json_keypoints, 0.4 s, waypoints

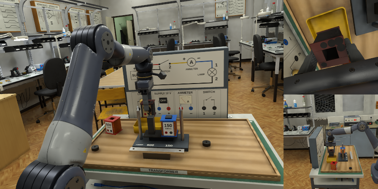R 617 -18 987, 0 0 -100, -99 -14 0, 58. Camera -216 -352 1294, 88 38 -27, 37 -92 -10
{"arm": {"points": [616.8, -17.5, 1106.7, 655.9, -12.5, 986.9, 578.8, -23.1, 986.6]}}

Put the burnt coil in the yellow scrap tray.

{"arm": {"points": [617.4, -16.4, 1093.1, 654.3, -11.6, 973.3, 582.4, -21.5, 972.8]}}
